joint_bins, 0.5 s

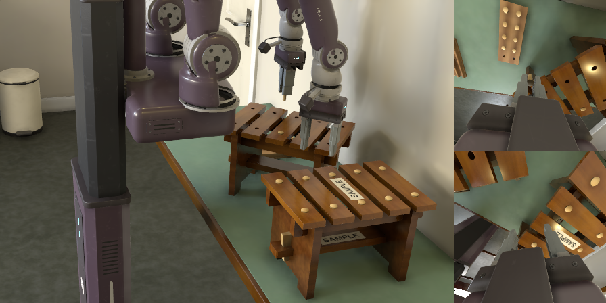R joints 7 -8 59 106 1 22 -53, 320 -219 253, 0 0 -100, 72 -70 0, 56. L joints -2 23 28 102 -2 26 3, 418 178 247, -1 1 -100, 0 -100 -1, 14. Torso joints 839. Base. Camera -352 -1385 842, 33 85 -42, 94 -34 5

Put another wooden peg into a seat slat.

128 127 128 129 128 128 128 153 73 155 113 90 128 153 183 0 128 128 128 128
